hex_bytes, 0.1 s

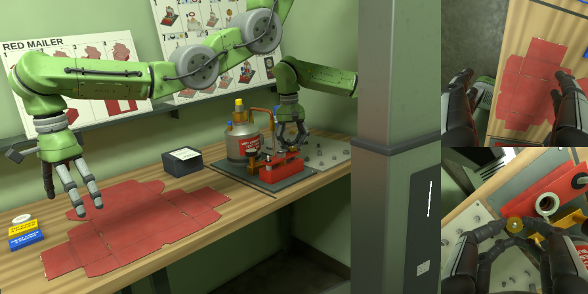R 200 374 1056, 0 100 -1, -100 0 -3, 19, tips 18 -17 146, 18 18 146, -18 5 141, -18 -4 142. L -345 279 619, 0 100 0, -74 0 68, 126, tips 18 74 147, 18 -74 147, -18 -74 147, -18 74 147. Base. Camera 458, -4 31 95, 99 12 0

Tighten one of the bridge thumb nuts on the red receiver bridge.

800800800800800800F6C7FC78785380689A89380087385F80078D860800800800800800800000800800800800800800800800800800800800800800800
